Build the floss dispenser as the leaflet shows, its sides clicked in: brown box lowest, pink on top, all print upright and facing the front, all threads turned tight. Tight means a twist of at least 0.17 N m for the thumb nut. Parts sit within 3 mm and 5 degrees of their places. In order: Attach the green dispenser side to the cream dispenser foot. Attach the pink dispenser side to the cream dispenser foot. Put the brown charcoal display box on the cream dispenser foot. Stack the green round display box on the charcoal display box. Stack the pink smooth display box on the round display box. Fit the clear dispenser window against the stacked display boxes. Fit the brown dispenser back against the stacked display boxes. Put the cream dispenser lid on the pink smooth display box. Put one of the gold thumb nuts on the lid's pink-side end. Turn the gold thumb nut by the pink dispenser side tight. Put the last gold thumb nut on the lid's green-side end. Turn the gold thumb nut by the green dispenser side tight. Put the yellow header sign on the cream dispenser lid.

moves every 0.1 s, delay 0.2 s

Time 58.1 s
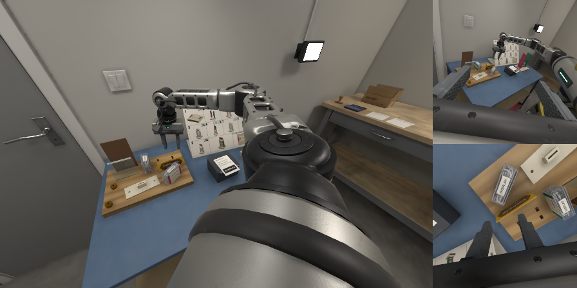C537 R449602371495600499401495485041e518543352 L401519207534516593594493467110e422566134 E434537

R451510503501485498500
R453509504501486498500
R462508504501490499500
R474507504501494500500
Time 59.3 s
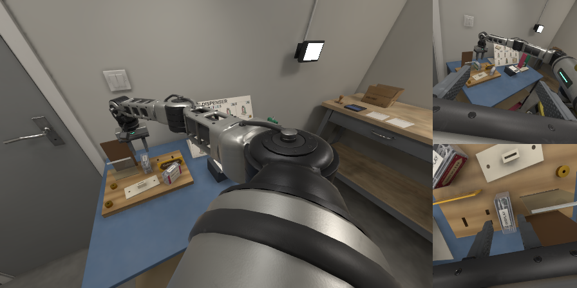C537 R417609373500600500411500455041e480547338 L401519207534516593594493467110e422566134 E434537

R501526500
R500529500500500500500
R500526500501501501500
R499520500501501501500
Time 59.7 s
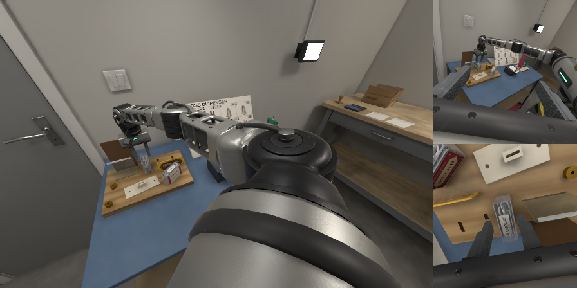C537 R418619373501600499411501454041e477551334 L401519207534516593594493467110e422566134 E434537

R500511501501501501500
hold
R500500501
hold
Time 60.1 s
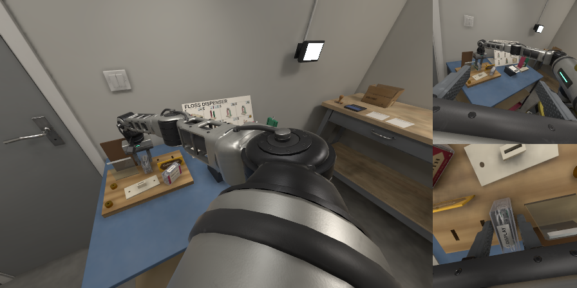C537 R418624373500600500411500455041e476554333 L401519207534516593594493467110e422566134 E434537

hold
R500500500500500500497
hold
R500500500500500500497
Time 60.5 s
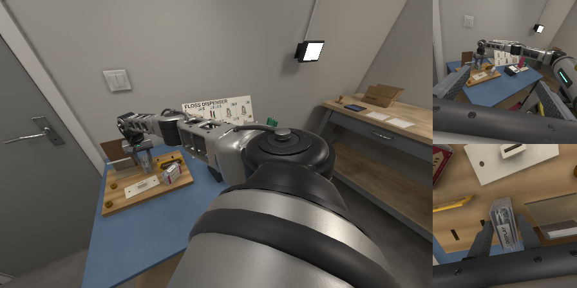C537 R418624373500600500411500455038e476554333 L401519207534516593594493467110e422566134 E434537

hold
R500500500500500500497
hold
R500500500500500500497
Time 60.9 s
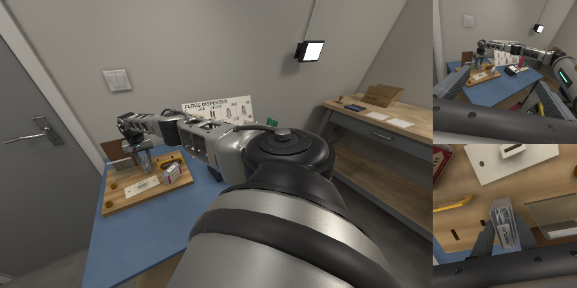C537 R418624373500600501411500455033e476554333 L401519207534516593594493467110e422566134 E434537

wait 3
R501490500500502500500
R503479500500504500500
R508468502500510500500
R512464503500515500500
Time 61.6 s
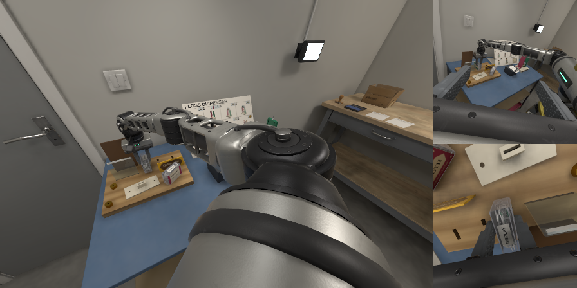C537 R418622373500600501410500457033e477553334 L401519207534516593594493467110e422566134 E434537

R514469503500518500500
R515478503500519500500
R515483503499519500500
R514484503499518500500
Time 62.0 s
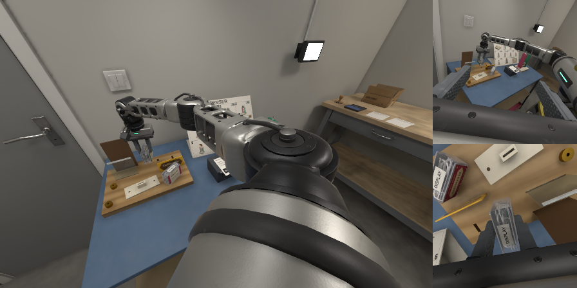C537 R424607374500600501402500482033e489546343 L401519207534516593594493467110e422566134 E434537

R515485503500518500500
R516486504500518500500
R518487504500519500500
R518488504500519500500
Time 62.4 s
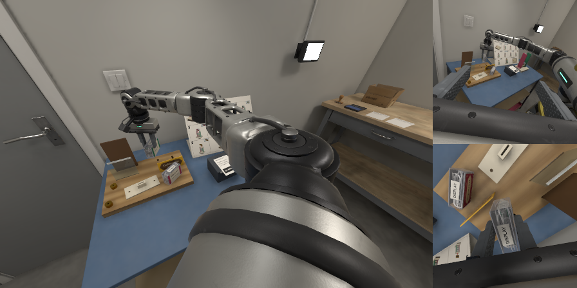C537 R431601376500600501400500510033e497543347 L401519207534516593594493466110e422566134 E434537

R518488504500518500500
R518489504500518500500
R519489504500518500500
R519490504499518500500
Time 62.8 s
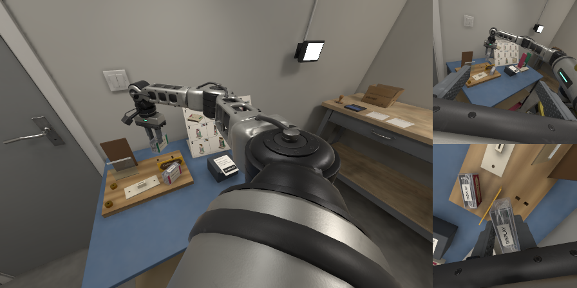C537 R438596377500600501406500534033e503542349 L401519207534516593594493466110e422566134 E434537

R520490504499518500500
R520491504500519500500
R520491505500519500500
R520491505500518500500
